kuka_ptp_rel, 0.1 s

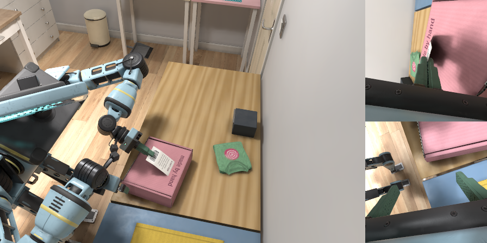R joints 131 50 -75 121 -72 82 -9, 441 -131 920, 3 38 -92, 99 -13 -2, 110. L joints 144 25 -107 131 -146 84 17, 539 42 915, 88 -15 -45, -44 7 -89, 0. Torso joints 266. Base. Camera 769 -618 1813, -11 69 -71, 98 20 4

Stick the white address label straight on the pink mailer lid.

R: PTP_REL {A1 0.36, A2 -0.07, A3 0.21, A4 -0.10, A5 0.30, A6 0.26, A7 0.08}
L: PTP_REL {A1 0.60, A2 -0.07, A3 -0.33, A4 0.34, A5 0.20, A6 0.02, A7 0.47}
L: GRIP(3.4)
SET_torso({t1 -2.7})
